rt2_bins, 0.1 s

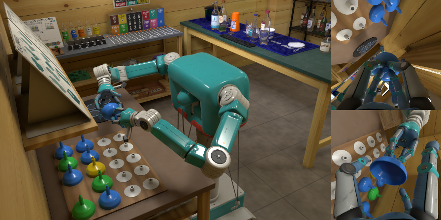R 526 -2 216, 17 85 -50, 88 10 46, 99, tips 0 -56 123, 95 0 110, 0 56 123, -95 0 110. L 521 65 208, 38 -88 -27, 92 40 -2, 10, tips 0 12 123, 12 0 123, 0 -12 123, -12 0 123. Base. Camera 803 1174 871, -37 -79 -49, -89 45 -5

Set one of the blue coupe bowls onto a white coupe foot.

0 128 130 127 129 128 128 102 128 131 128 128 128 128 128 125 128 128 128 128 128 128 128 128 128 128 255 128 128 128 128 128 128 128 128 128 128 128 128 128 128 128
